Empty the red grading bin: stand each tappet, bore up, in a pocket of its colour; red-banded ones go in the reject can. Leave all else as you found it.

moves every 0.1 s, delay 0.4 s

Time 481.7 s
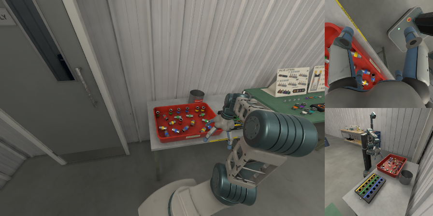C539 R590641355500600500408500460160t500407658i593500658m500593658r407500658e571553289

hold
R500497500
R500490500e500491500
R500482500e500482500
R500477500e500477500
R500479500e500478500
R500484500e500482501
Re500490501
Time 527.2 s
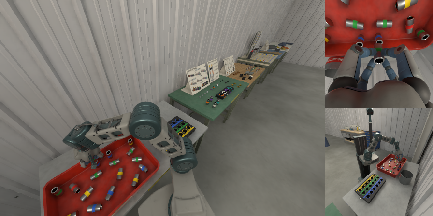C539 R407648324470594519405469503025t500478657i522500657m500523658r478500657e493563309

R551498525
R551500524499501498500
R551502524
R550504524
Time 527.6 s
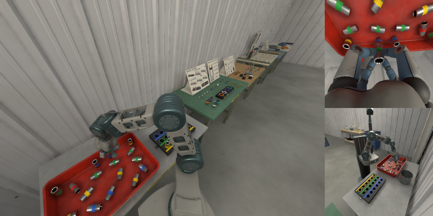C539 R427645334472594518405470504025t500478657i522500657m500523658r478500657e512557312

R550506524499501499500
R550508524
R550511524
R549512524499500499500
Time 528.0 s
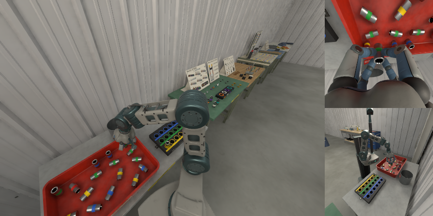C539 R448645344473595518404472505025t500478657i522500657m500523658r478500657e529554312

R549514523499501498500
R548517523
R547520522
R545522521500501499500
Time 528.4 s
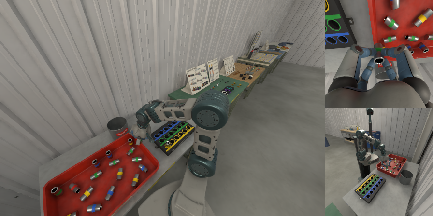C539 R469648354474595517404472506025t500478657i522500657m500523658r478500657e542553310

R538522518
R530521514
R518516509
R509510505
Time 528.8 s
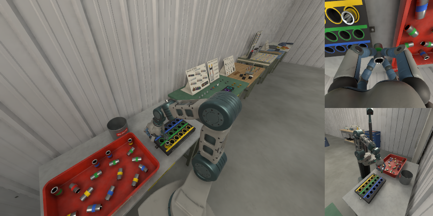C539 R489656364475595517404474507025t500478657i522500657m500523658r478500657e547554310

R503504501
R501501500
hold
hold
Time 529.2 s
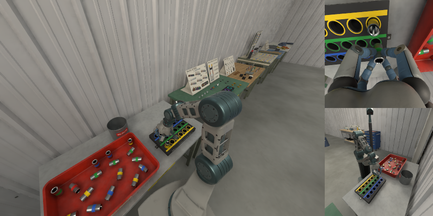C539 R502664370476596517404474507025t500478657i522500657m500523658r478500657e549555314

hold
R500503499
R501507499
R501510499
R500510500
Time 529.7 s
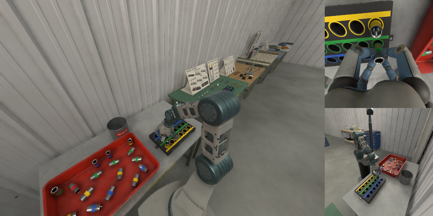C539 R503666371476596517404475507025t500478657i522500657m500523658r478500657e548555315

R500510500
R500511500t500509496i484500493m500483492r515500493e498505506
R500511500t500503499i495500498m500494498r505500498e498505506
R500509499t500499500i501500500m500501500r499500500e498505505
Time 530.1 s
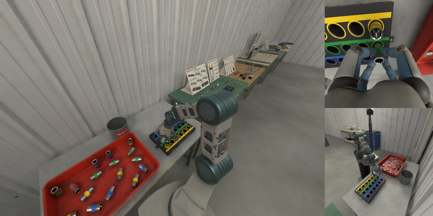C539 R503668371476596517404475507025t500478657i522500657m500523658r478500657e548556317

R500505500t500497500i503500500m500503500r497500500
Rt500495500i505500500m500505500r495500500
Rt500494500i506500500m500505499r494500500
Rt500496500m500505499r496500500
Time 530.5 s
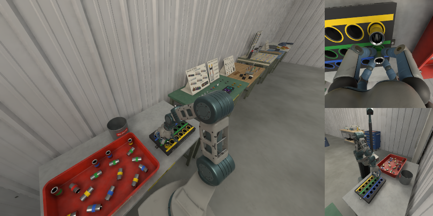C539 R503673371476596517404475508026t500478657i522500657m500523658r478500657e546558320

Rm500502499
R500496500
R499490500m500499500
R497479499
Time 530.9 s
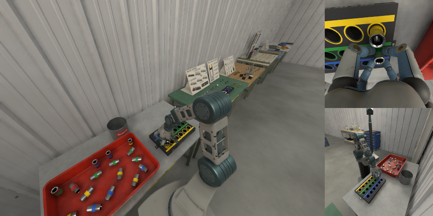C539 R503675371476596517404475507036t500473657i527500658m500528658r473500657e546558320

R492469496
R482464493t500497500i503500500m500503500r497500500
R471465488
R461469484500499500500t500497500
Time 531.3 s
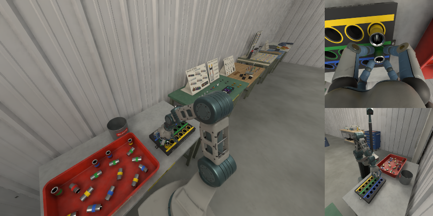C539 R503673371476596517404475507040t500471657i529500658m500530657r471500657e547558319

R455474482
R450479480500499501500
R448484479
R448487478501499501500
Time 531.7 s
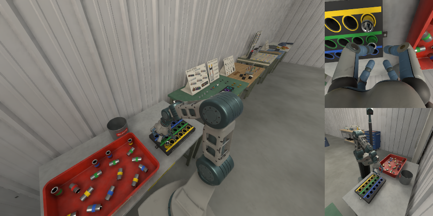C539 R496659368476596517404474507044t500469657i531500658m500531657r469500657e549554312

R448490478
R447493478501499501500
R446495478
R447498478500499501500
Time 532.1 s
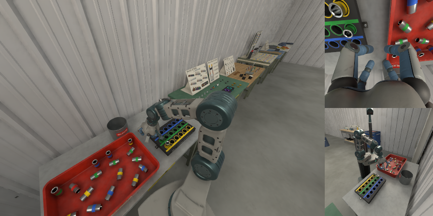C539 R476650359475595517404474506046t500467657i532500658m500532657r468500657e544554310

R447501478
R447504478501499502500
R447507478
R448510478501499501500e456512499
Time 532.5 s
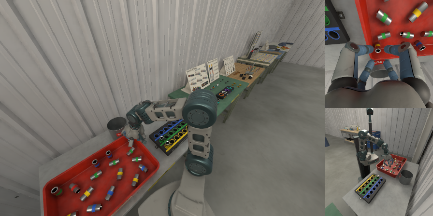C539 R454646350474595518404473505046t500467657i532500658m500532657r468500657e531554313

R448512479501499501500e455515497
R449515479501499502500
R450519479
R454522481501499501500
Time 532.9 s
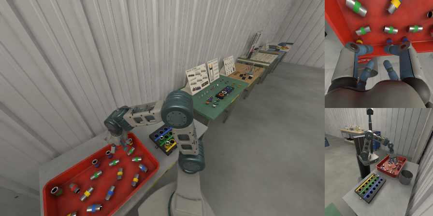C539 R432648341473595518404472504046t500467657i532500658m500533657r468500657e514557314

R460523483
R470520487501499502500
R481515492
R491509497
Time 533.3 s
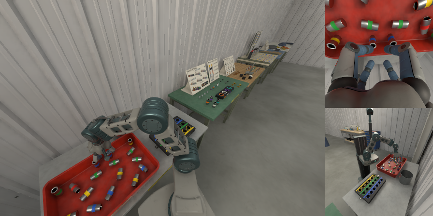C539 R411654332472594519404471503046t500467657i532500658m500533657r468500657e494563312

hold
hold
R500499500
hold
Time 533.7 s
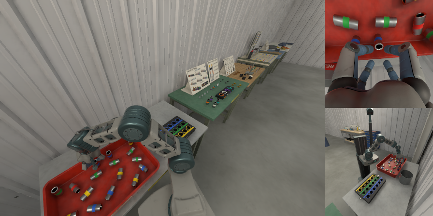C539 R398662326471594519405470502046t500467657i532500658m500533657r468500657e481569310

R500501500
R501505500
R501510500
R500517500
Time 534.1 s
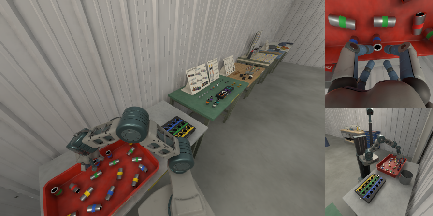C539 R397663325470593519405469502046t500467657i532500658m500533657r468500657e480569309

R500522501
R501523501
R501520500t500505500i494500500m500495500r505500500
R501514499t500511500i488500500m500489500r511500500
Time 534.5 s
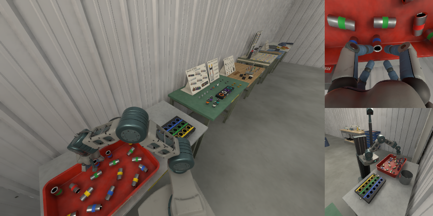C539 R397665325470593519405469502046t500467657i532500658m500533657r468500657e479570309

R500509500t500511500i487500500m500489500r511500500
Rt500506500i498500499m500495500r505500500
Rt500503498i494500497m500494497r506500497
Rt500508496i486500493m500486493r514500493
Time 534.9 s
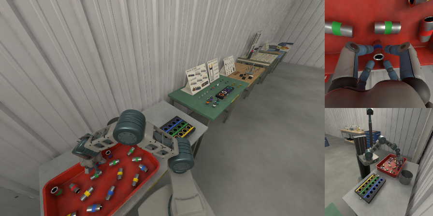C539 R397674326470593519405469502044t500468657i531500658m500532657r469500657e476573310

Rt500510494i482500491m500482491r517500491
Rt500507497i487500494m500487494r513500494
R500499500t500507497
R500496500
